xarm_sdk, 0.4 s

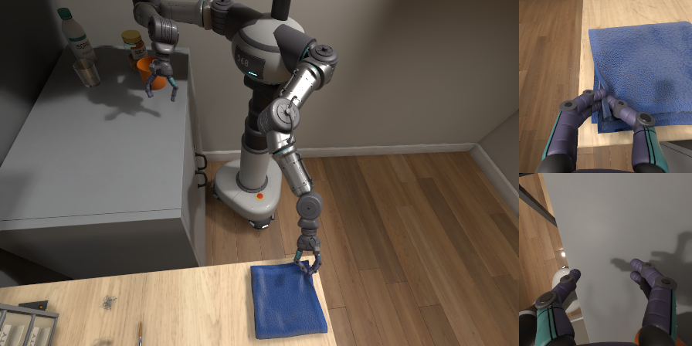R 341 -144 969, 43 20 -88, 54 -84 7, 53, tips 0 -33 96, 8 31 97, -8 32 97. L 440 473 835, 54 50 -67, 61 -79 -10, 0, tips 0 5 94, 8 -4 95, -8 -6 96. Camera 676 415 1480, -50 -28 -82, -61 79 10
right.set_servo_cartesian([340.6, -144.1, 968.6, 175.2, -28.0, 34.8])
right.set_gripper_position(541)
right.move_thumb(0.0, -32.7, 96.2)
right.move_index(7.6, 31.3, 96.7)
right.move_middle(-7.6, 31.8, 96.7)
left.set_servo_cartesian([440.4, 472.8, 835.5, -171.6, -47.3, 31.3])
left.set_gripper_position(0)
left.move_thumb(0.0, 5.4, 93.7)
left.move_index(7.6, -4.1, 94.7)
left.move_middle(-7.6, -6.4, 95.8)

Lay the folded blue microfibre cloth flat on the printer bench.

right.set_servo_cartesian([340.5, -144.1, 968.6, 175.2, -28.0, 34.8])
right.set_gripper_position(543)
right.move_thumb(0.0, -33.5, 96.2)
right.move_index(7.6, 31.5, 96.7)
right.move_middle(-7.6, 31.6, 96.4)
left.set_servo_cartesian([438.6, 473.8, 831.0, -171.6, -47.3, 31.3])
left.set_gripper_position(65)
left.move_thumb(0.0, 11.9, 94.1)
left.move_index(7.6, -12.1, 95.7)
left.move_middle(-7.6, -12.4, 95.8)
